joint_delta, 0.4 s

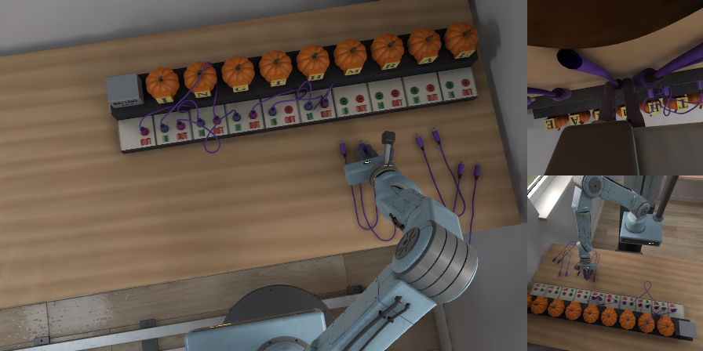R joints 49 48 9 117 111 39 3, 536 -285 14, 74 8 -67, -9 100 1, 11. Torso joints 531. Base. Camera 334 7 1200, 15 -3 -99, -17 -99 0

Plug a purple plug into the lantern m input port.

R508470510504470479547489 B500500500
